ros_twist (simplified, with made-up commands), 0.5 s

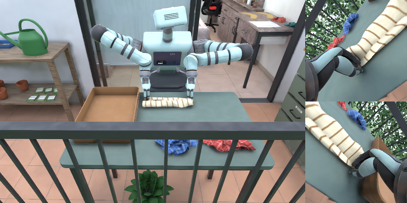R 510 -120 835, 0 0 -100, 100 0 0, 10, tips 13 27 105, 18 50 105, 3 50 105. L 510 114 835, 0 0 -100, -100 0 0, 11, tips 13 -27 105, 18 -51 105, 3 -51 105. Base. Camera 1416 -46 1468, -81 -4 -59, -3 100 -2

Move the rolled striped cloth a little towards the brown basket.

right_twist: {linear: {x: -0.010, y: 0.000, z: 0.019}, angular: {x: 0.00, y: 0.00, z: 0.00}}
right_gripper: {position: 0.021}
right_thumb: {thumb_x: 0.000, thumb_y: -0.010, thumb_z: -0.002}
right_index: {index_x: 0.000, index_y: 0.012, index_z: 0.000}
right_middle: {middle_x: 0.000, middle_y: 0.012, middle_z: 0.000}
left_twist: {linear: {x: -0.010, y: 0.000, z: 0.018}, angular: {x: 0.00, y: 0.00, z: 0.00}}
left_gripper: {position: 0.019}
left_thumb: {thumb_x: 0.000, thumb_y: 0.010, thumb_z: 0.000}
left_index: {index_x: 0.000, index_y: -0.008, index_z: 0.000}
left_middle: {middle_x: 0.000, middle_y: -0.010, middle_z: 0.000}
cmd_vel: {linear: {x: 0.000, y: 0.000}, angular: {z: 0.000}}
